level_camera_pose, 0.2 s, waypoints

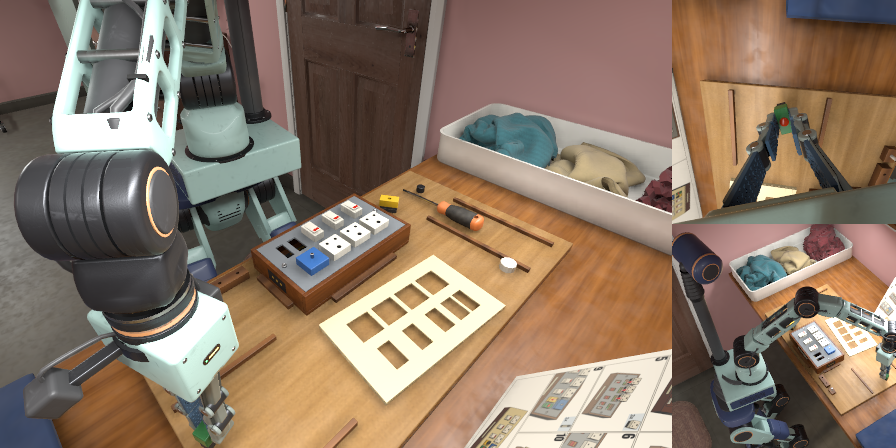R -143 410 190, 0 100 0, -89 0 45, 18. Base. Camera 1278, -1 61 79, 100 1 0
R464603297500600500411500545018 B500500500

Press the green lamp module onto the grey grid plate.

R465592303500600500404500529000
